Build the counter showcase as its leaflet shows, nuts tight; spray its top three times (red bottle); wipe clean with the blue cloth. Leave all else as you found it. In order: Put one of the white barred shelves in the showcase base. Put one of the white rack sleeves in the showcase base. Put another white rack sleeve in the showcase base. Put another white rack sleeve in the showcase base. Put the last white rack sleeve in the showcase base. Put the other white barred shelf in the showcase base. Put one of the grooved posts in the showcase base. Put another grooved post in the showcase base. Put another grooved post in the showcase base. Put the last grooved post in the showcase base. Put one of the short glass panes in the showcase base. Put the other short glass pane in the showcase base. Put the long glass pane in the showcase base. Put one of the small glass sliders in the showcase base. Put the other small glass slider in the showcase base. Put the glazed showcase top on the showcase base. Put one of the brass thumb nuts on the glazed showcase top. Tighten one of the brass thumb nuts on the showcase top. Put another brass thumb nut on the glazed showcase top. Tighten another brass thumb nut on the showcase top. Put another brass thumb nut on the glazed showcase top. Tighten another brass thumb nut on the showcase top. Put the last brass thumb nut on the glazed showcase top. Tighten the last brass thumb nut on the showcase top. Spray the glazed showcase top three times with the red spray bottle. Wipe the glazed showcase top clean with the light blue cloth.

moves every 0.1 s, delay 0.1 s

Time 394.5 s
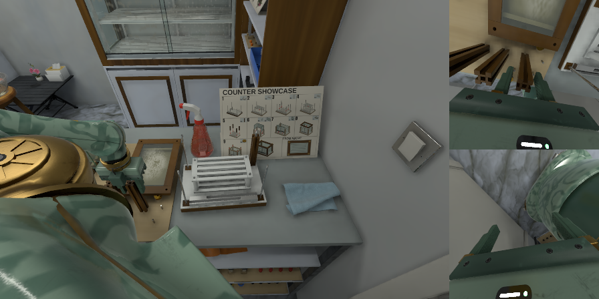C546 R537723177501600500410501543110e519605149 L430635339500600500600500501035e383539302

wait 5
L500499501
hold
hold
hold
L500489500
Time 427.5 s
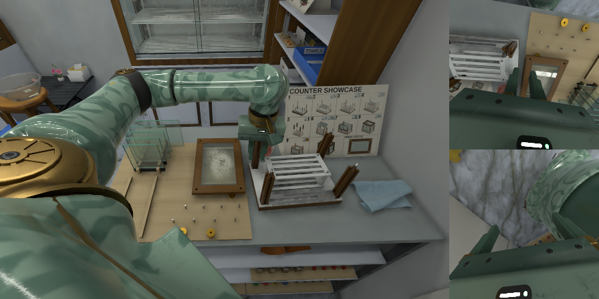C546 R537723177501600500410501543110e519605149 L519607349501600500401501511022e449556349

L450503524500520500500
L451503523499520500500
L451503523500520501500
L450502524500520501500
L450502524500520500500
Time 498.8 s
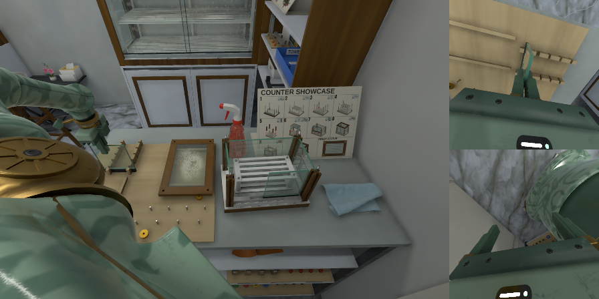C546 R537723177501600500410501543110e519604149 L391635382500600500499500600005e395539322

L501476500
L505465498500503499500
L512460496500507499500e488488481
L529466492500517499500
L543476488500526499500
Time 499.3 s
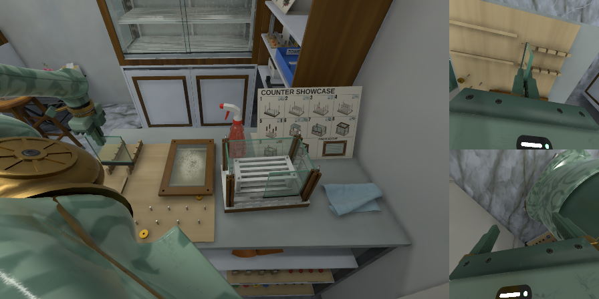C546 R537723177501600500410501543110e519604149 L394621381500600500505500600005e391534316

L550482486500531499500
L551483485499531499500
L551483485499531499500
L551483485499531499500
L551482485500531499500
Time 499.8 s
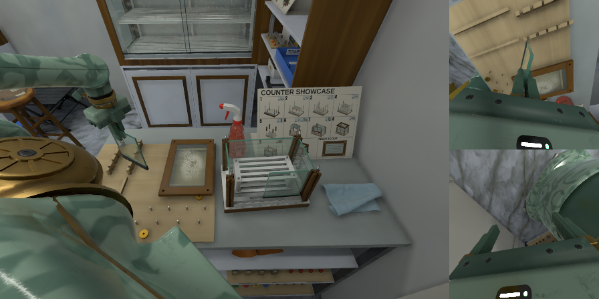C546 R537723177501600500410501543110e519605149 L419610373500600500557500582005e389530312

L551483485500532499500
L552483485499532499500e508509514
L552483485499531500500e510514518
L552482485499531499500e515513522
L551482485499531499500
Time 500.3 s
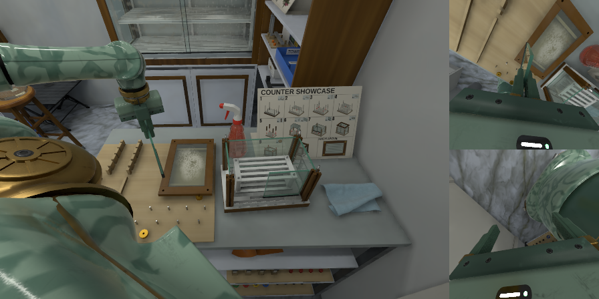C546 R537723177501600500410501543110e519604149 L446601364499600501593501536005e393533318

L550484485499531499500
L551483485500531499500
L551483485500531500500
L550483485499531500500
L550482485499531499500
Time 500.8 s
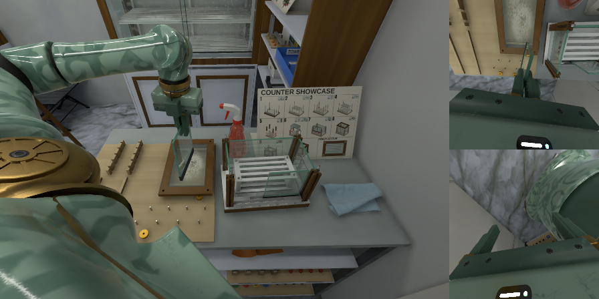C546 R537723177501600500410501543110e519604149 L474591356499600500597501477005e406541333

L550482485500531499500
L550483485500531500500
L550483485499530500500e551501521
L550483485499530499500
L549483485500531499500
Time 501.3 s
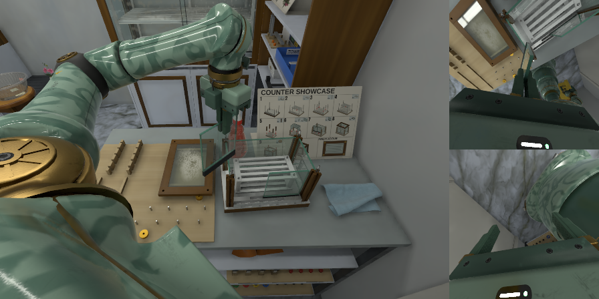C546 R537723177501600500410501543110e518604148 L504581347499600500563500422005e438546348

L549485484500531499500e552491508
L548490485500530499500e548488504
L540505488500524499500e538501501
L529521491500518500500
L515532495500510500500
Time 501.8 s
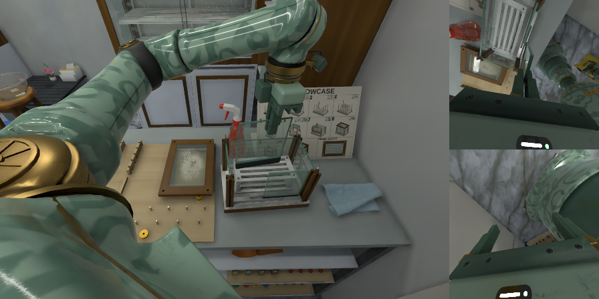C546 R537723178501600500410501543110e518604149 L527577340499600500517500401005e459544351

L505537498500504499500
L499540499
L498540500
L498541500
L499540500
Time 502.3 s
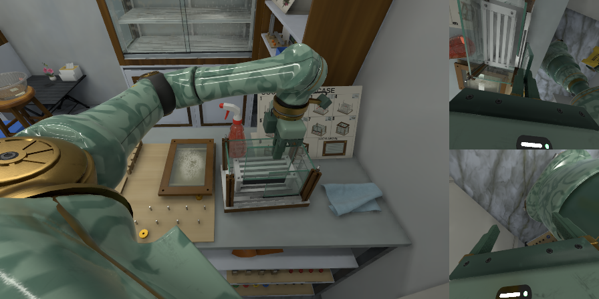C546 R537723177501600500410501543110e518604148 L532597338500600500507500400005e462559348

L498540500e496531489
L498539500
L498533500
L498525500
L498514500
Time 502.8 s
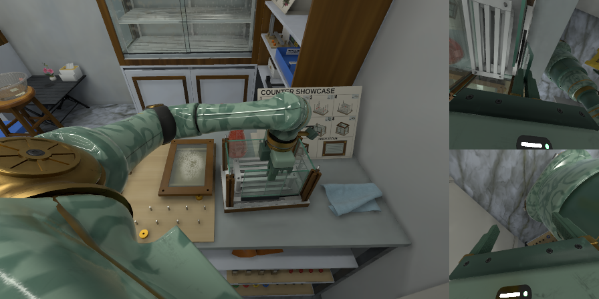C546 R537723177501600500410501543110e519604148 L532618338500600500507500400005e461575343

hold
hold
hold
L496501498505500500500
L492503497510500500500
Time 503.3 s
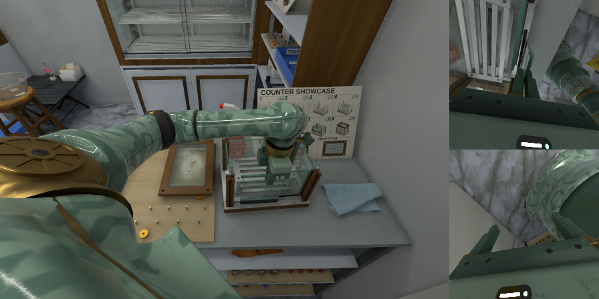C546 R537723177501600500410501543110e518604148 L531622338500600503508503400005e459577342

L491503496510500500500
L492503496508500500500
L496503498505499500500
L499503499
L500501498500500501500
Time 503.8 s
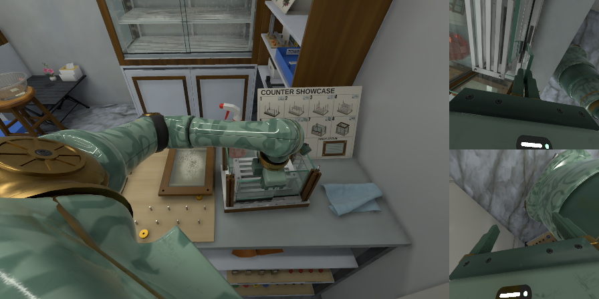C546 R537723177501600500410501543110e519604149 L528624337501599516509516402005e457578341

L500499498
L501499497
L501499497
L500500500496500499500
L499500505492500499500
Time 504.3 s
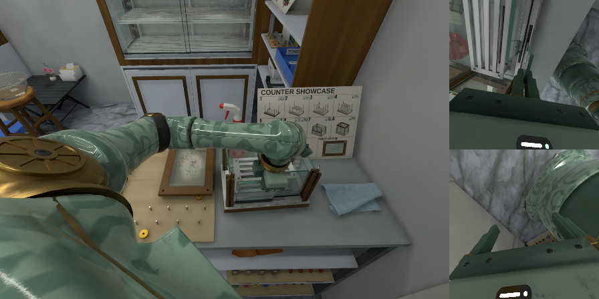C546 R537723177501600500410501543110e519604148 L528625336500599516508516402005e458578341

L499501510489500498500
L499502512489500498500
L499501508493500499500
hold
hold
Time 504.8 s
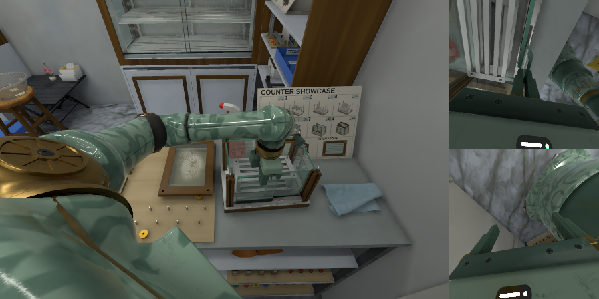C546 R537723177501600500410501543110e519604148 L528626341502600500508500400005e455578341

hold
L499502500
L499505500
L499506500500500501500
L499505499
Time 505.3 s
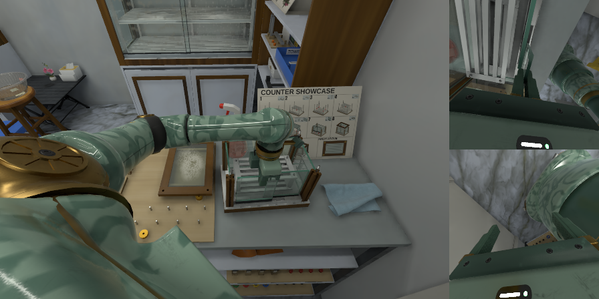C546 R537723177501600500410501543110e519604148 L528627341502600501508500400005e454579341

L499503500
hold
L500501500
hold
L500502500500500500517
hold
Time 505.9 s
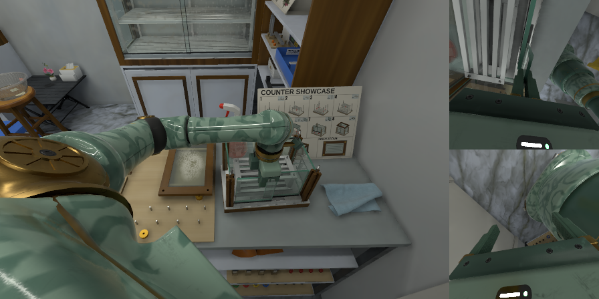C546 R537723177501600500410501543110e519604149 L527628341502600501508500400005e454580341

hold
hold
L500497499
L500487499
L500475500
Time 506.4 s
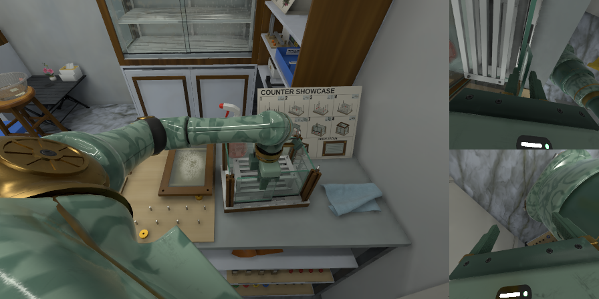C546 R537723177501600500410501543110e519604149 L527628341502600500508500400022e454580340

L500466501
L500462501
L500460500
L501460500
L501467500
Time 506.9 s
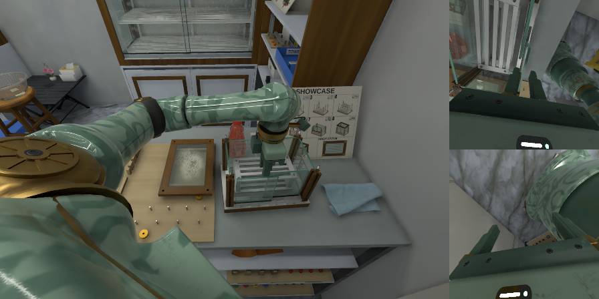C546 R537723177501600500410501543110e519604149 L527608341502600501508501400022e456566347

L500478500
L500489500
L500496500
hold
hold
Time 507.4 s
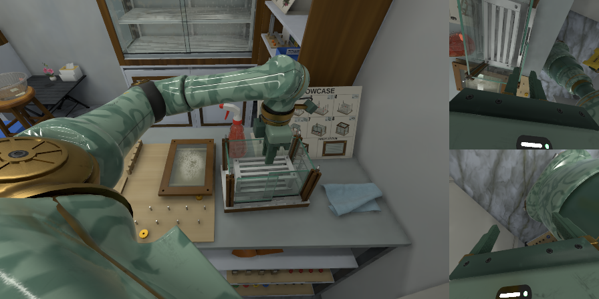C546 R537723177501600500410501543110e519604149 L527600341502600501508501400022e456562348

hold
B496503500
B490509500
B484514499
B478519499
B474523499
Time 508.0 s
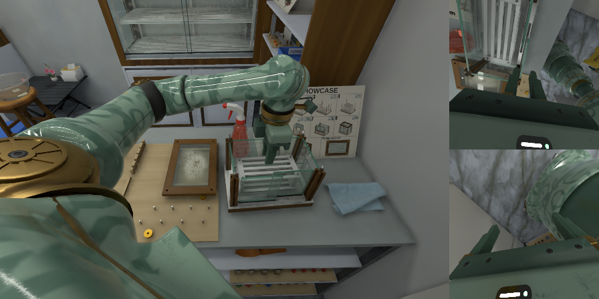C546 R537723177501600500410501543110e516604148 L527600341502600501508500400022e454562348

B471525499
B470526499
B471525499
B473523499
B477520499
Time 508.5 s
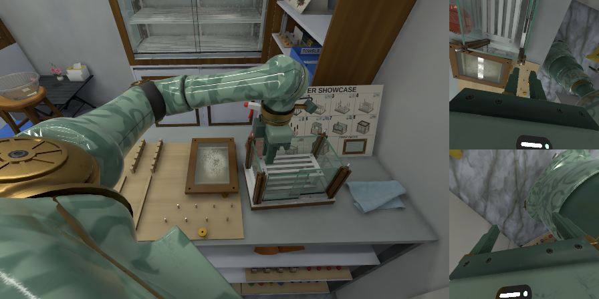C546 R537723177501600500410501543110e519604149 L528600341502600501508501400022e457562348

B483515500
B490509500
hold
hold
hold
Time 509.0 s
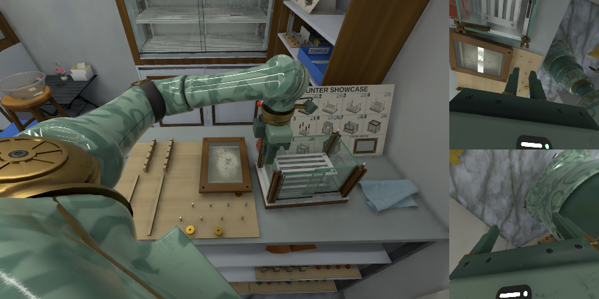C546 R538723177501600500410501543110e519604149 L528600341502600501508501400022e457562348

hold
hold
hold
hold
L491507505506504496540
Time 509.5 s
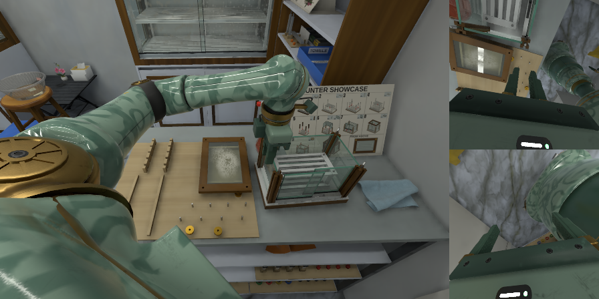C546 R537723177501600500410501543110e519604149 L528600341502600501508501400022e457562348

L479515512513509491540
L470520517518512486540
L467522520522515483540
L469520520522516483540
L472517520521515484517
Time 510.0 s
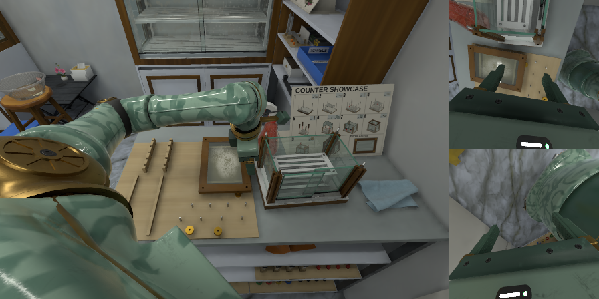C546 R537723177501600500410501543110e519604148 L514609349527592527491530405104e425569338

L476514518519514485500
L481510513515514487500
L484508511512513488500
L484507511512512489500
L484508509511511490500
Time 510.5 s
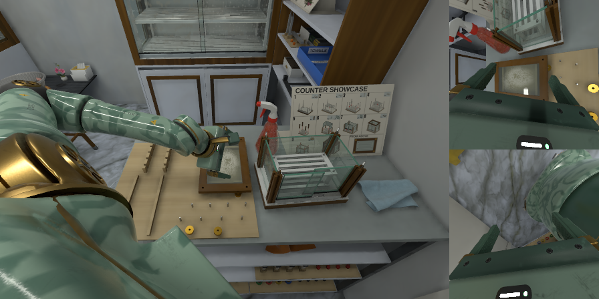C546 R537723177501600500410501543110e519604149 L504615357555573541481559421110e406552332

L486508507509511491500
L487506507508510493500
L488506506507509494500
L489506506508509494500
L488506507508510494500
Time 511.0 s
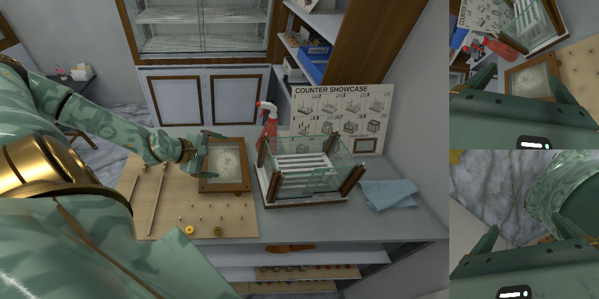C546 R537723177501600500410501543110e519604149 L497619361573556540478574437110e403541330

L487505507508511494500
L487505505508511495500
L488506505509511494500
L480509509513515492500
L470513512518521490500
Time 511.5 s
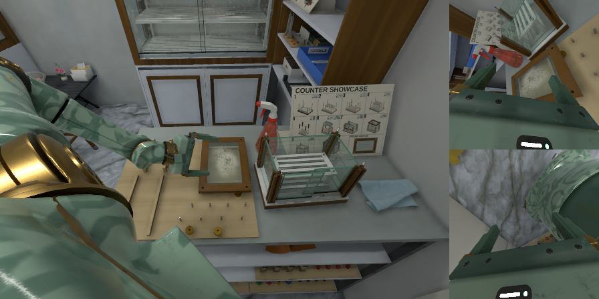C546 R537723177501600500410501543110e519604149 L489623365587538530476588458110e402544330

L464516510519524491500
L463517509518522492500
L469514507514517494500
L478510504510511496500
L488505503506505498500
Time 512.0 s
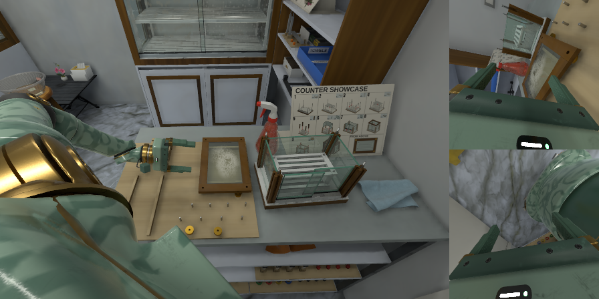C546 R537723177501600500410501543110e519604148 L472631370598520505481598494110e405560328

L497502502502502499500
hold
hold
L500499501500499500500
L500499500
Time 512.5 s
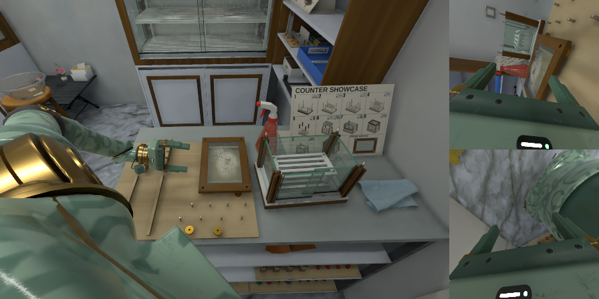C546 R537723177501600500410501543110e519604149 L468633371598518501482598500110e406564328

L502502500
L507510499
L512517499500500499500
L513520499
L513520499500500499500
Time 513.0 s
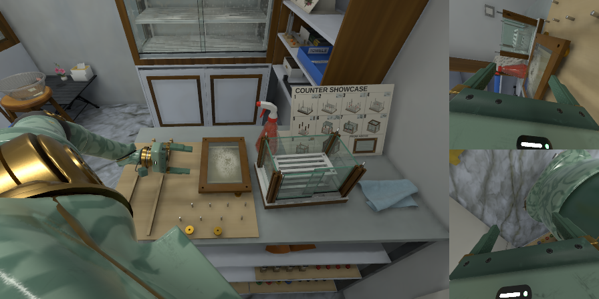C546 R537723177501600500410501543110e519604149 L471637371599517501483599500110e408569328

L513518500
L513513500
L513508500
L513504500
L513502500
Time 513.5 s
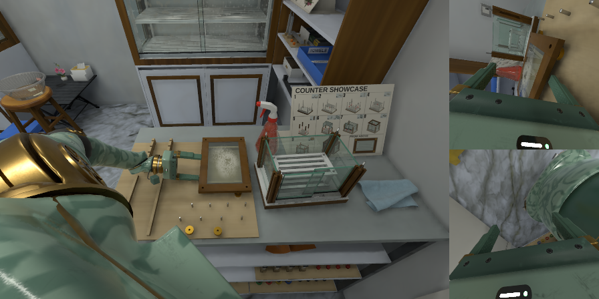C546 R537723177501600500410501543110e519604148 L478645370599516501484599500110e414579327

L513501500
L513500501
L511500501
L506500500
hold
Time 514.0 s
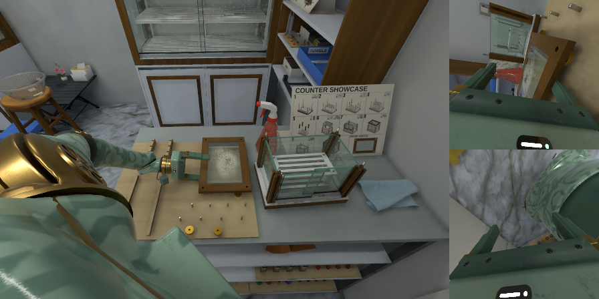C546 R537723177501600500410501543110e519604148 L485646371599516502484599500110e416580328

hold
L500499500500500499460
L500499500500500500460
L501499500500500500460
L501500500500500500460
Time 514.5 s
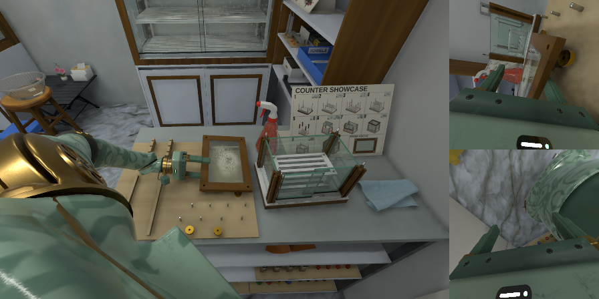C546 R537723177501600500410501543110e519604148 L486646371599516502484599499070e417580328

L500500500500500500460
L500499499500500500470
hold
hold
hold
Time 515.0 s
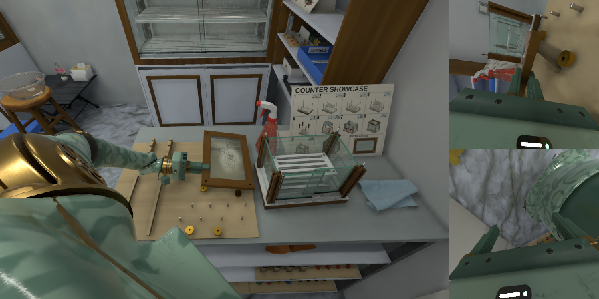C546 R537723177501600500410501543110e519604148 L486646370599517501483599498014e416580328

hold
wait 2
L500497500
L500496500
hold
L500498499
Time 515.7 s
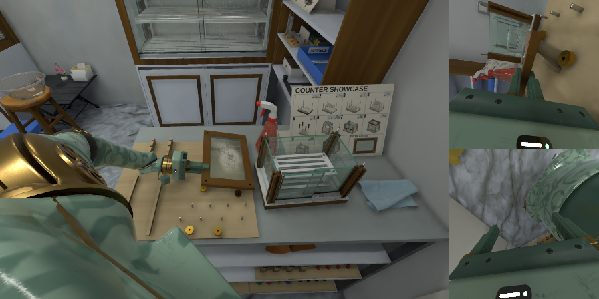C546 R537723177501600500410501543110e519604148 L486646371599517501483599498014e416579328

hold
hold
L498489500501500495500
L496477499502500490500
L496470499502500488500
L497467499501500489500
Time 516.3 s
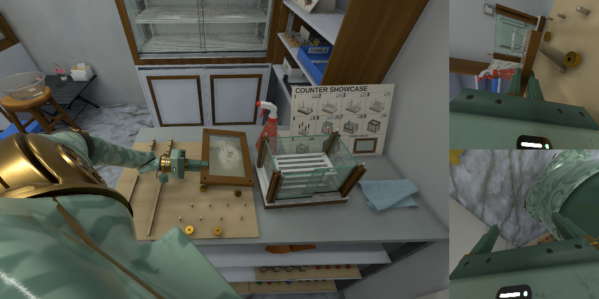C546 R537723177501600500410501543110e519604148 L485641371599511502489599498014e415578328

L498462500502500492500
L499456500502500494500
L499452499
L499451499
L500450500
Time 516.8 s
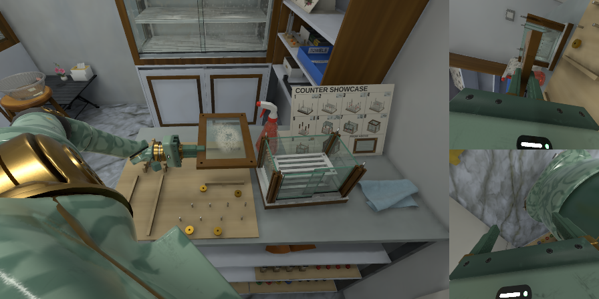C546 R537723177501600500410501543110e519604148 L483618370600500503500600498014e405559329

L500450500
L500450500
L500450500
L500457500
L500468500
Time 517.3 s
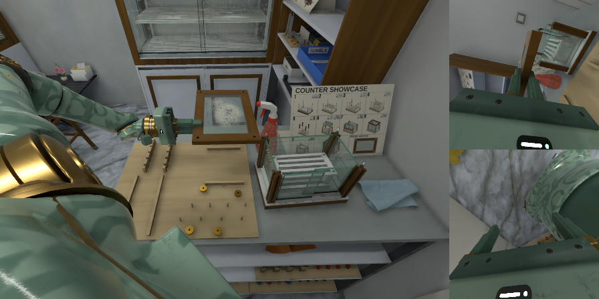C546 R537723177501600500410501543110e519604148 L483594370600500502500600498014e402538329

L501481500
hold
hold
hold
L500498499502499497500
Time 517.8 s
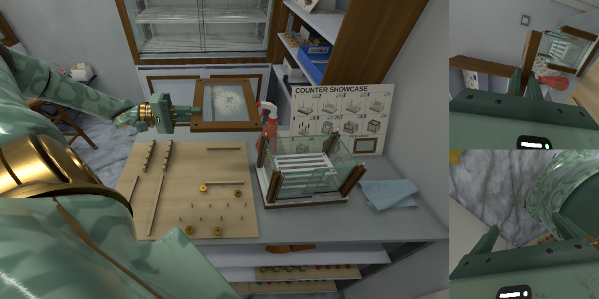C546 R537723177501600500410501543110e519604148 L483585370600500501500600498014e402531329

B500500498
B500500490
L500498500502501498500 B499500476
B499500461
L501498499 B500500449
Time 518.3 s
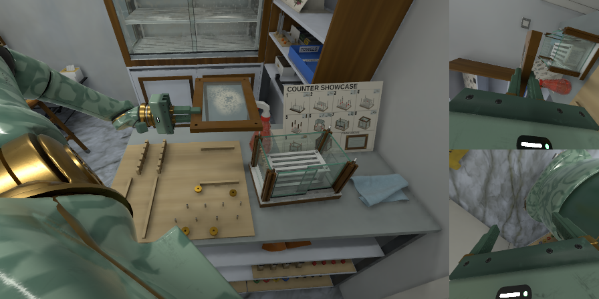C546 R537723177501600500410501543110e519604148 L483585371600498502502600499014e403532329

B500500439
B499499432
B499499430
B499500431
B499500436
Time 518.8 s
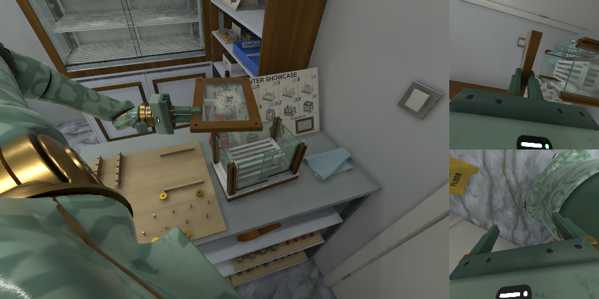C546 R537723177501600500410501543110e521604149 L483585371600498501502600499014e399532326

B500500444
B500500455
B499499468
B500499484
hold
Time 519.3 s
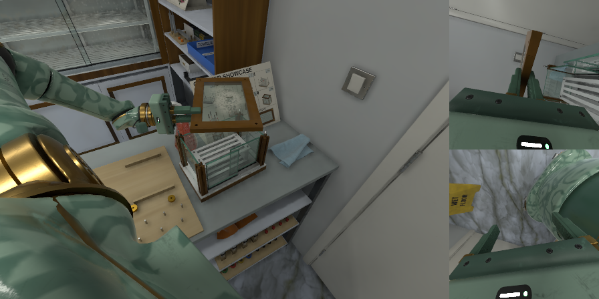C546 R537723177501600500410501543110e518604148 L483585370600498501502600499014e402532329

L499498500502499498500
hold
hold
hold
hold
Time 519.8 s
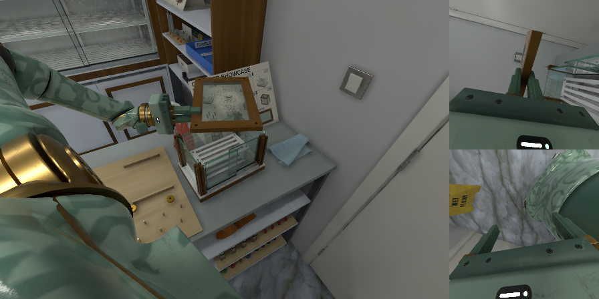C546 R537723177501600500410501543110e519604148 L483585370600498502502600500014e402532329

L501499500502498498500
L508501502502490498500
L515503503501481498500
L518502503501477498500
L518500503501477499500
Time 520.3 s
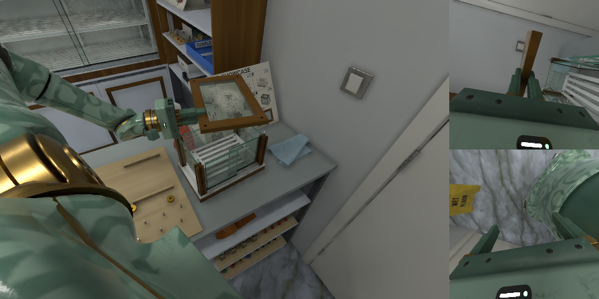C546 R537723177501600500410501543110e519604148 L488587372596497529503600501014e402531328

L518500503501477499500
L518499503502477498500
L518498503502477498500
L518498503502477499500
L517499503502476499500
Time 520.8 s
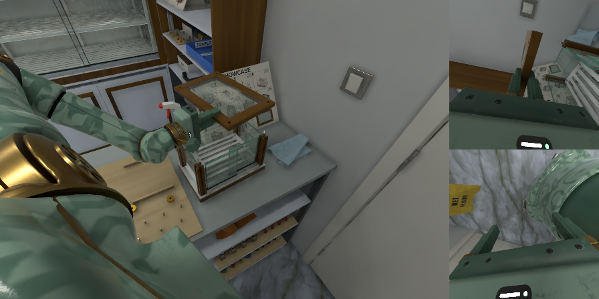C546 R537723177501600500410501543110e519604148 L497587375571498571502600501014e403543330

L517499504502476499500
L518501503502477499500
L518502503503477499500
L517503503503476500500
L517504503503476500500
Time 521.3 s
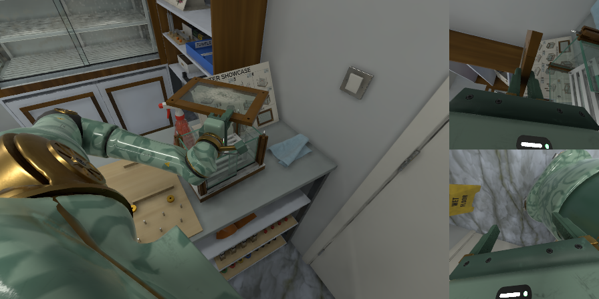C546 R537723177501600500410501543110e519604148 L505590378528498596502600501014e419577331

L517505503503476500500
L516507502502476500500
L516509502502476500500
L517511502502476501500
L517513501502476501500
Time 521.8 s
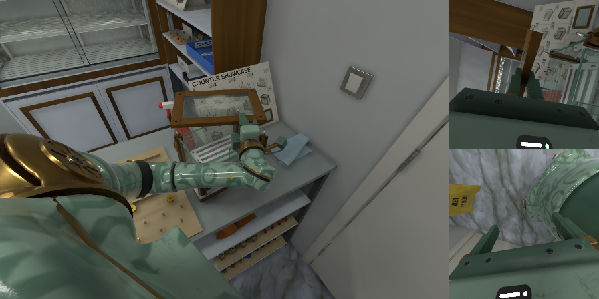C546 R537723177501600500410501543110e519604148 L513596380484499599502600502014e446599323

L517514500502477501500
L516513500501480501500
L513511500501485502500
L507505499501493502500
L502500499
